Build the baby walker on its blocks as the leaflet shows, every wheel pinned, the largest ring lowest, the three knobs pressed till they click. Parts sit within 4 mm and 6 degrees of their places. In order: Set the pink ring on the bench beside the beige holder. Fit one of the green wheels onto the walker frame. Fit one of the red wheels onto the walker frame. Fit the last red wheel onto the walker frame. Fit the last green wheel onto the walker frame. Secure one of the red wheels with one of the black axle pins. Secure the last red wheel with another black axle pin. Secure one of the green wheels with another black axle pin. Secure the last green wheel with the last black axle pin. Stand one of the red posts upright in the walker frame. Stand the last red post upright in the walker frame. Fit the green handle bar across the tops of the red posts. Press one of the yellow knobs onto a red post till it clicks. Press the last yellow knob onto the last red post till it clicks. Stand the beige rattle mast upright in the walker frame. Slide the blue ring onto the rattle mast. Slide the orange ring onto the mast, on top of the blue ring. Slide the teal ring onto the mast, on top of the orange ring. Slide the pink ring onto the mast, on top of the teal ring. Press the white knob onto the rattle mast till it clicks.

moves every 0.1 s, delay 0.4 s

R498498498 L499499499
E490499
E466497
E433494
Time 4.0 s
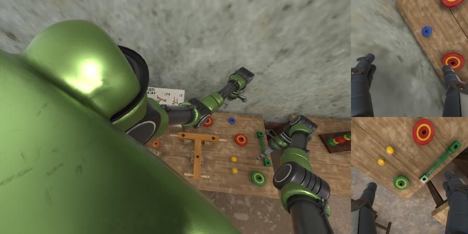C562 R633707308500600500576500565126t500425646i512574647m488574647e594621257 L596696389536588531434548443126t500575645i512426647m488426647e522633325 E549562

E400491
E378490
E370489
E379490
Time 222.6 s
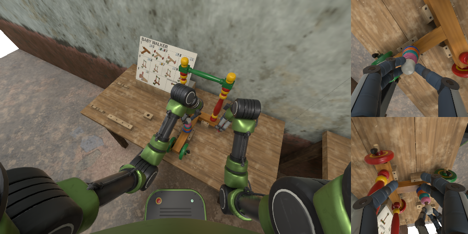C557 R560661344476597504451492413044t500469645i512530647m488530647e558658258 L520663351490599502593509537017t500517643i512484646m488481646e469649281 E500557

hold
hold
hold
hold
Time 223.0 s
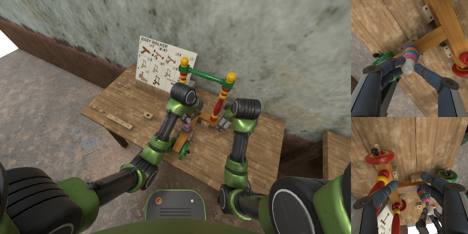C558 R560661343476597504451492413044t500469645i512530647m488530647e558658257 L519662350489599501592510537017t500517643i512484646m488481646e469649280 E500557

L499503500
L499506499
hold
L499502499
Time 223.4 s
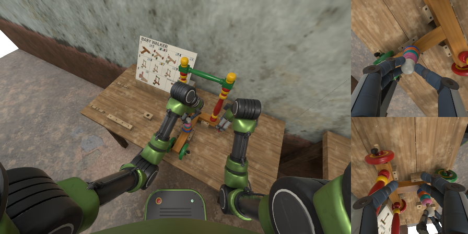C558 R560661343476597504451492413044t500469645i512530647m488530647e558658257 L519661350489599501592510537017t500517643i512484646m488481646e469649281 E500557

hold
R499500499
hold
Lt500480491i500518492m500519493
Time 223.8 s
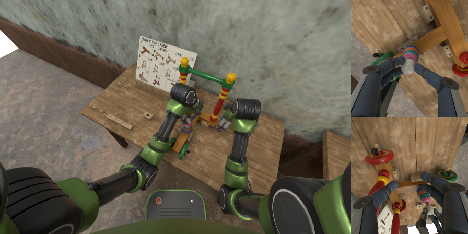C558 R560661343476597504451492413044t500469645i512530647m488530647e558658257 L519663350489599501592510537017t500517643i512484646m488481646e469649280 E500557

L499499499t500493498i500506498m500507498
Lt500501500i500499500m500499500
L499498499t500502500i500498500m500498500
Lt500503500i500497500m500497500
Lt500503500i500496500m500496500
L499498499t500506501i500493500m500496500
L499492499t500506501
L498484499501499500500t500504502m500499500
L493480500502497500500t500502501
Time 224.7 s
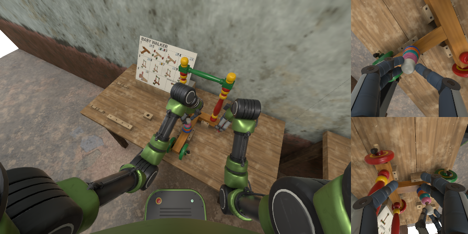C558 R559661343476597504451492413044t500469645i512530647m488530647e558658257 L519663350489599501592510537024t500520644i512481647m488478647e469649280 E500557

L486480501503495501500
L474484503503493501500
L462488505504492501500
L450492507504491501500
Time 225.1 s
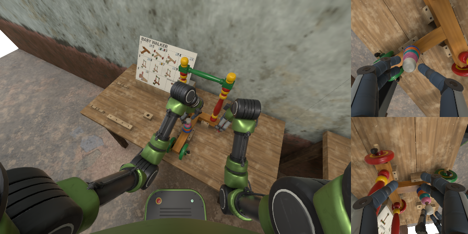C558 R559661343476597504451492413044t500469645i512530647m488530647e558658257 L519659350489599501592510537035t500526645i512475647m488474647e469648281 E500557

L442494508504490501500
L441496508503491500500
L445496507502492499500
L456496506501494499500
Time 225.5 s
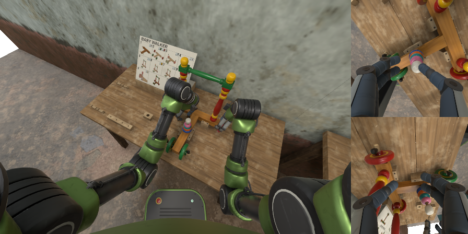C558 R559661343476597504451492413044t500469645i512530647m488530647e558658257 L509654352488599505589509546035t500526645i512474647m488474647e465650281 E500557

L467495504501496499500
L482497502500498500500
L492498500
hold
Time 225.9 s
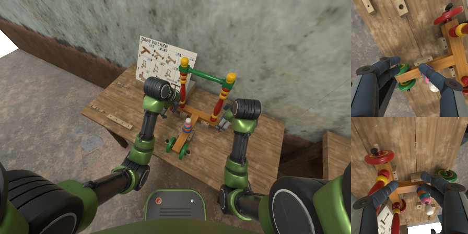C558 R560661343476597504451492413044t500469645i512530647m488530647e558658257 L489652355488599507583506555035t500526645i512474647m488474647e458652279 E500557

hold
hold
hold
hold
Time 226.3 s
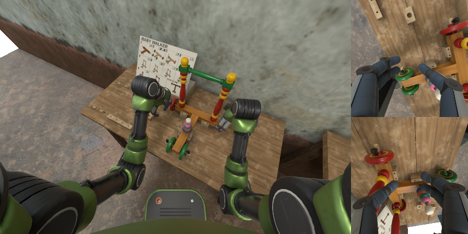C558 R560661343476597504451492413044t500469645i512530647m488530647e558658257 L483651356488599506582506557035t500526645i512474647m488474647e457652279 E500557

L500500499
hold
hold
hold
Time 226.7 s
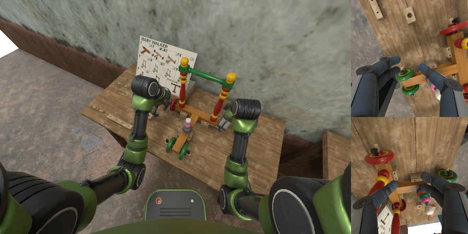C558 R560661343476597504451492413044t500469645i512530647m488530647e558658257 L483651356488599506582506557035t500526645i512474647m488474647e457652280 E500557

hold
hold
hold
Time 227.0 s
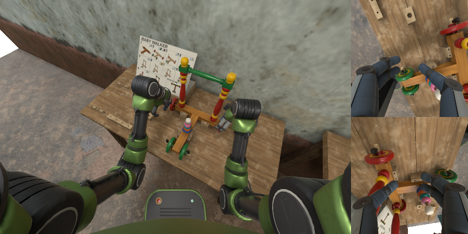C558 R560661343476597504451492413044t500469645i512530647m488530647e558658257 L483652356488599506582506557035t500526645i512474647m488474647e457652279 E500557

hold
L500499499
done
